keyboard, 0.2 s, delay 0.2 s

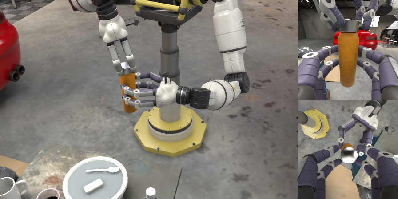R -140 695 1228, 20 98 -2, 22 -6 -97, 65, tips 29 -46 234, 29 45 235, -29 39 234, -29 -40 234. L -130 808 1224, -95 0 32, 32 0 95, 63, tips 29 44 234, 29 -44 234, -29 -44 234, -29 44 234. Camera 1010, -3 59 81, 100 5 0

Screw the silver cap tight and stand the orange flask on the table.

R> d1 f1 s1 q1 j3 x15 thumb 0 6 -2 index 0 -8 -3 middle 0 -11 -3 ring 0 11 -3 L> x15
